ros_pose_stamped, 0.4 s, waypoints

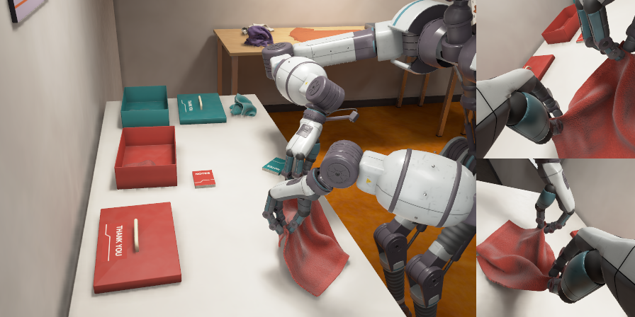R 619 69 152, 2 0 -100, 87 49 2, 0, tips 24 50 152, 29 71 154, 6 68 153. L 724 219 120, 1 0 -100, -68 74 -1, 1, tips 22 -50 152, 30 -72 154, 6 -71 154. Base. Camera 1150 1022 789, -30 -83 -47, -94 33 2
right_pose: {position: {x: 0.6186, y: 0.0693, z: 0.1524}, orientation: {x: 0.507, y: 0.862, z: 0.006, w: 0.007}}
right_gripper: {position: 0.0000}
right_thumb: {thumb_x: 0.0235, thumb_y: 0.0496, thumb_z: 0.1516}
right_index: {index_x: 0.0295, index_y: 0.0707, index_z: 0.1542}
right_middle: {middle_x: 0.0058, middle_y: 0.0677, middle_z: 0.1530}
left_pose: {position: {x: 0.7243, y: 0.2190, z: 0.1203}, orientation: {x: -0.364, y: 0.931, z: -0.002, w: 0.003}}
left_gripper: {position: 0.0012}
left_thumb: {thumb_x: 0.0223, thumb_y: -0.0501, thumb_z: 0.1517}
left_index: {index_x: 0.0301, index_y: -0.0721, index_z: 0.1544}
left_middle: {middle_x: 0.0057, middle_y: -0.0712, middle_z: 0.1538}
base: {forward: 0.0000, left: 0.0000, turn_left: 0.000}

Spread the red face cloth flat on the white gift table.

right_pose: {position: {x: 0.6128, y: 0.0452, z: 0.1867}, orientation: {x: 0.460, y: 0.888, z: 0.002, w: 0.005}}
right_thumb: {thumb_x: 0.0232, thumb_y: 0.0600, thumb_z: 0.1475}
right_index: {index_x: 0.0292, index_y: 0.0612, index_z: 0.1509}
right_middle: {middle_x: 0.0061, middle_y: 0.0663, middle_z: 0.1521}
left_pose: {position: {x: 0.6994, y: 0.2088, z: 0.1637}, orientation: {x: -0.421, y: 0.907, z: -0.004, w: 0.002}}
left_gripper: {position: 0.0000}
left_thumb: {thumb_x: 0.0232, thumb_y: -0.0635, thumb_z: 0.1469}
left_index: {index_x: 0.0296, index_y: -0.0604, index_z: 0.1503}
left_middle: {middle_x: 0.0060, middle_y: -0.0670, middle_z: 0.1518}
